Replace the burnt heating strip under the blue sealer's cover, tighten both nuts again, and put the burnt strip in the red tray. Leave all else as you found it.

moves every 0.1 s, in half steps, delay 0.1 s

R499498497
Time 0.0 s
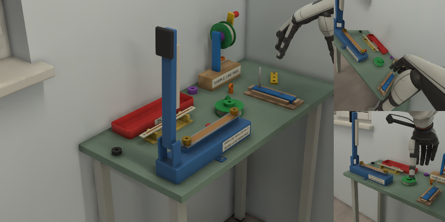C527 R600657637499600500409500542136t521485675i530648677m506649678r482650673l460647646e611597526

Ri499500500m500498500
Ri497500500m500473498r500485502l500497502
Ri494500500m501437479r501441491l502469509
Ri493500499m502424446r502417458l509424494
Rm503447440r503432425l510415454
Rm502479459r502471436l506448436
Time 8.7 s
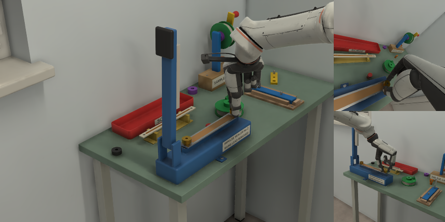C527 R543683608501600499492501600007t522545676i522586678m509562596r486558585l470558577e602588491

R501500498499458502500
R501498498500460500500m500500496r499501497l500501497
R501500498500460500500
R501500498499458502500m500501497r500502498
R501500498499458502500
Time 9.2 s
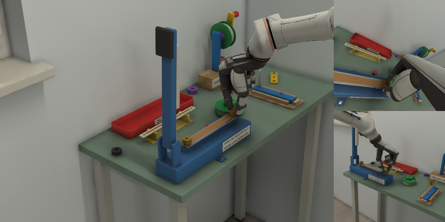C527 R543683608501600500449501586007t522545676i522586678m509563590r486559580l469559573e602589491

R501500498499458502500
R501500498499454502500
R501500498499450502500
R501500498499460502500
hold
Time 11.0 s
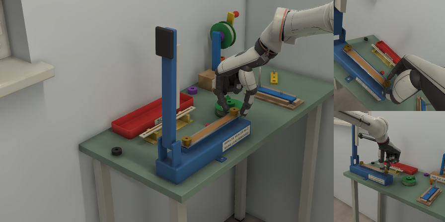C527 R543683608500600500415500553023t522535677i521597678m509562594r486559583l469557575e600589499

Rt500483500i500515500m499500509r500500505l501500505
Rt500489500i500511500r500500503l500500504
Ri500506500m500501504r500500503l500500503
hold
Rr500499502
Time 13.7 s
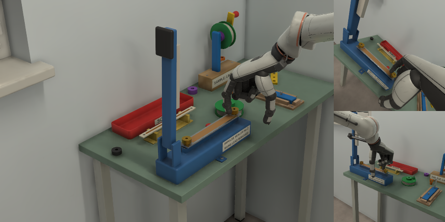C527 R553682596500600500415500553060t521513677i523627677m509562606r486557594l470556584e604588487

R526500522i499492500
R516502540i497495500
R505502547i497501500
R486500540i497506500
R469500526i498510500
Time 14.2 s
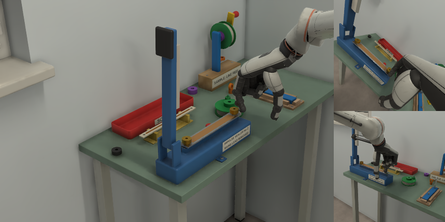C527 R557682604500600500415500553051t522514677i521611678m509562606r486557594l470556584e603589493

R465500500i499511500
R471500474i501509500
R480500458i502504500
R492500454
R515500458i503492501
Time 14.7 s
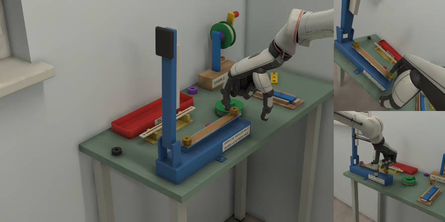C527 R551682599500600500415500553061t521514677i520630677m509562606r486557594l470556584e603588489

R534498469i502489501
R537498496i500487500
R526500522i499492500
R514502540
R502500545i498501500
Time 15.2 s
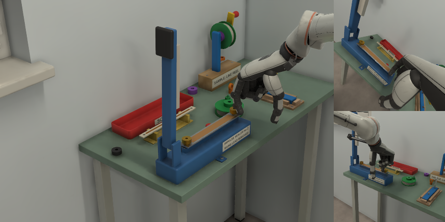C527 R558682598500600500415500553053t521513677i523613678m509562606r486557594l470556584e604588486

R486500540i498507500
R471500530i498511500
R474502513i499512500
Ri500509500
hold
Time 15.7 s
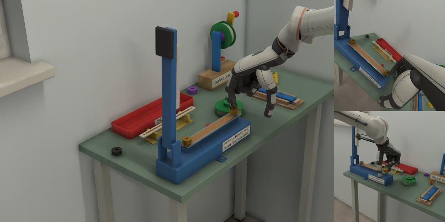C527 R554682606500600499415501553056t522514677i520620678m509562606r486557594l470556584e602589496

Ri501499500
R498498496i501497500
R490498485
R482498471
R484498460
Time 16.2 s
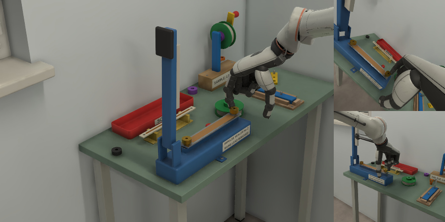C527 R553682604500600500415500553058t521513677i520624677m509562606r486557594l470556584e602589494

R494500455i502493501
R517500459i502489501
R534500469i501487501
R537500496i500489500
R528500523i499497500
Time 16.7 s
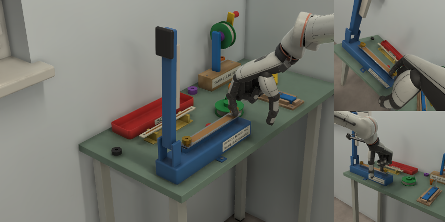C527 R555682595500600501415499553055t521513677i522617678m509562606r486557594l470556584e604589485

R515500539i499503500
R501500542i499506500
R485500538i499510500
R469502526i499513500
R463502499i500515500
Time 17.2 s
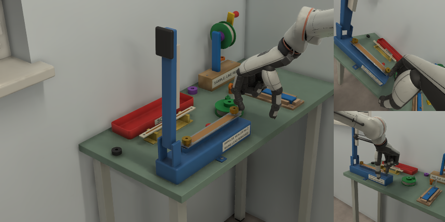C527 R556682605500600500415500553054t522514677i520616678m509562606r486557594l470556584e602589494

R468500475i501510499
R482498459
R493498457i502498500
R514498460i501493501
R531500470i501491501
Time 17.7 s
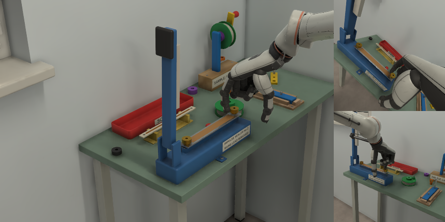C527 R551682598500600500415500553061t521514677i522630677m509562606r486557594l470556584e603588489

R534500497i499490501
R528500523i499493500
R516500540
R502502545i498502500
R477502544i498507500
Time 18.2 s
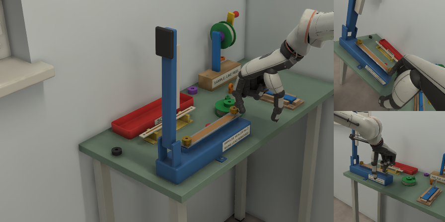C527 R558682602500600500415500553051t521513677i522610678m509562606r486557594l470556584e603588491

R457502538i499511500
R465500521i500509500
Ri501504500
R498498499i501499500
hold
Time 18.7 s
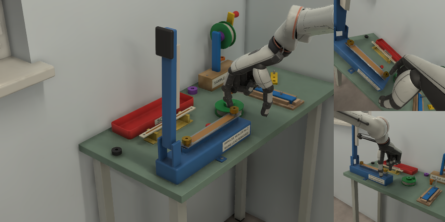C527 R552682607500600500415501553057t522514677i521622678m509562606r486557594l470556584e602589497

hold
hold
R496498500502506501500t500505500i500494500
R493498500502514501500
R488498500500520500500t500505500i500494500
R485498498500526500500t500504500i500495500
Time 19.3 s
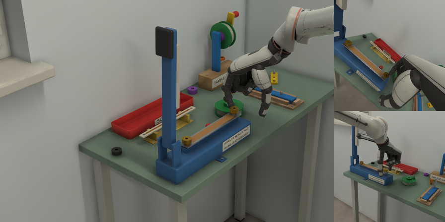C527 R551682608500600500419500559049t522518677i521615678m509562606r486557594l470556584e602589495

R482498499500532500500t500504500i500495500
R482498499502534501500t500504500i500495500
R481498501503534499500t500504500i500495500
R479496500501534498500t500504500i500496500
R482496499500530500500t500504500i500496500
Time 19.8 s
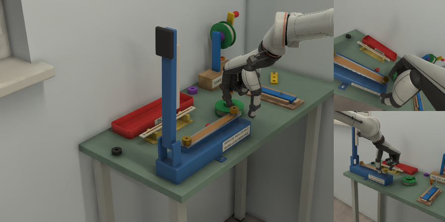C527 R547682608500600500439500579041t522523677i521608678m509562606r486557594l470556584e603588491

R487498499502524501500t500505500i500496500
R491498499502516501500t500505500i500496500
R493498500503510499500t500505500i500496500
Rt500504500i500496500
Rt500504500i500496500
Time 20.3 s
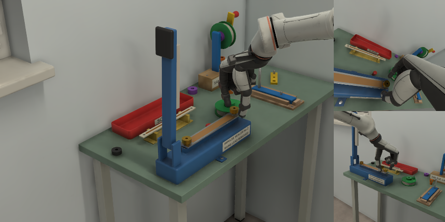C527 R543682608499600501456499590031t522530677i522602678m509562605r486557594l470556584e603588489

Rt500504500i500496500
Rt500504500i500496500
Rt500504500i500496500
Rt499504500i499496500
Rt499504500i499496500
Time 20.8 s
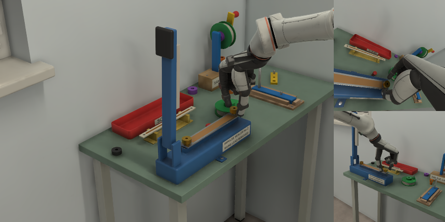C527 R543682608500600501456499590022t522536677i522596678m509562605r486557594l470556584e603588489

Rt500504500i500495500
Rt500505500i500495500
R501500498500498500500t500505500i500495500
R501500498498486499500t500504500i500495500
R501500498498472499500t500504500i500495500
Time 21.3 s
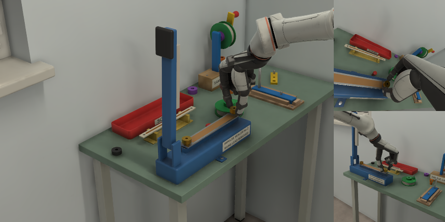C527 R543682608500600501454499589011t521543677i522589678m509562605r486557594l470556584e603588490

R500498500499464502500t500502499i500498499
R500498500499462502500t501505498i501495498m500500498r500501498l501500499
R500496500500464500500t501509497i502491497m500499495r500500496l501501496
R500494500500464500500i502490497r500500496
R500494500499464502500m500500495r500500496l501501496
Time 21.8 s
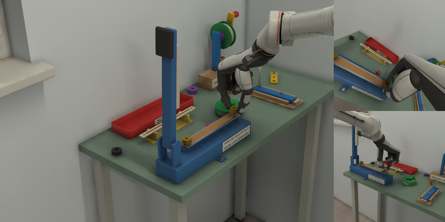C527 R543681608500600500430500571008t522545676i522587678m509562603r486557592l470556583e602589493

R500496500499466502500m500500495r500500496l501501497
R500496500499480502500t501509498r500500496l500501497
R500498500499494502500m500500496r499501496l500500497
Rm500500496r499501496l500501497
hold
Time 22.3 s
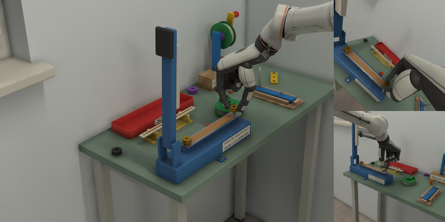C527 R543680608499600501415499553008t522545676i523586678m509562595r486557585l470557576e601589499

R501496498m500500496r500501497l500501497
R501490498
R503482499m500501497r500502498l500501498
R512480507
R525484517m500502498r499502498
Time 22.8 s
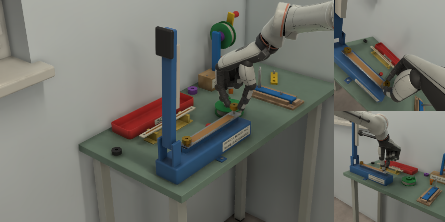C527 R543678608499600500415499553008t522545676i523586678m510563590r486559581l469559573e601589498

R546490532
R567496544498500499500
R582500554
R583504555
R580524553
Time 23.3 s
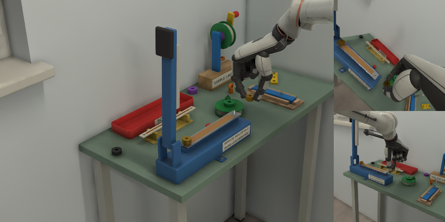C527 R560676619499600500415499553009t522545676i523586678m510564589r485560580l469560572e602590507

R567548544
R544572528
R521584515
R509576505
R503558499
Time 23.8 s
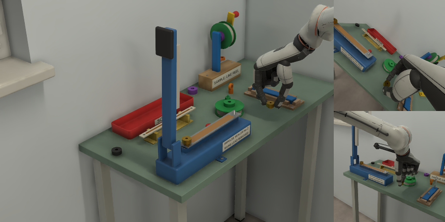C527 R573691628499600499415500553009t522545676i523586678m510564589r485560580l469560572e604593518

R499534497
R499522497
R499510497
hold
R498498499
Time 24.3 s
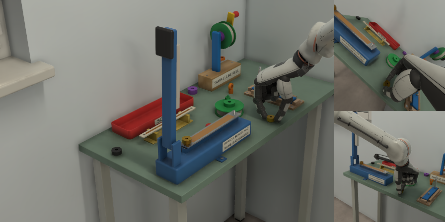C527 R573701628500600500415500553009t522545676i523586678m510564589r485560580l469560572e604595521

hold
hold
hold
Rt501505499i500496499
R501500498t500499500i500499500
Ri500501500
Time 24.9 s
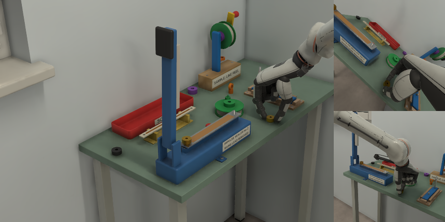C527 R573701628500600500415500553010t522544676i522587678m510564589r485560580l469560572e604595521

Rt500498500i500501500
Rt500498500i500502500
Rt500498500i500503500
Rt500497500i500504500
R498492499i500504500m500500501r500500501l500500501
R499476497t500493500i499509500m500499507r501497504l500500504
